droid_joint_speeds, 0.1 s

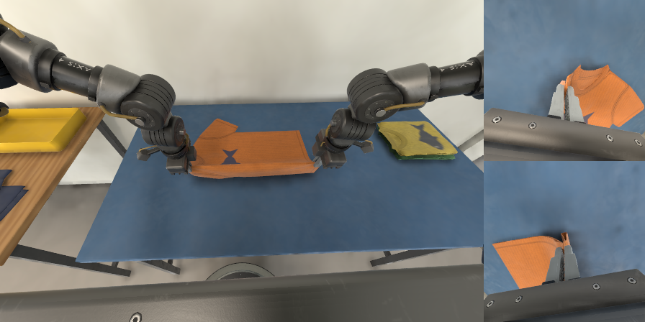R joints 111 40 -123 125 -63 -9 82, 475 -279 879, 20 0 -98, -98 1 -20, 4. L joints 110 19 -121 122 -61 -7 98, 477 158 879, 20 0 -98, 98 -1 20, 4. Torso joints 678. Base. Head -3 53. Camera 124 -4 1366, 61 -3 -80, -5 -100 0

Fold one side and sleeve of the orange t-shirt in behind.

[-0.18, -0.01, -0.07, 0.36, -0.01, -0.61, 0.31, 0.97, -0.14, -0.11, -0.09, 0.36, -0.07, -0.60, 0.42, 0.97, 0.000, 0.000, 0.000, 0.00, 0.00, 0.00]
